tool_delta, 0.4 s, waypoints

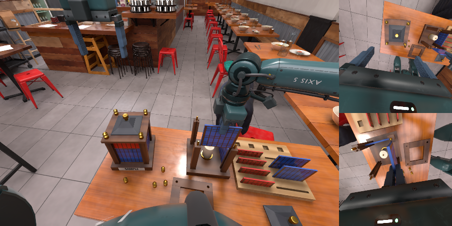R 174 347 309, 0 100 0, -11 0 -99, 5. L -183 129 402, 0 100 0, 99 0 -17, 110. Base. Camera 640, 0 66 75, 100 0 0

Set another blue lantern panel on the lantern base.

R500499592500500500495 L500500500 B500500500
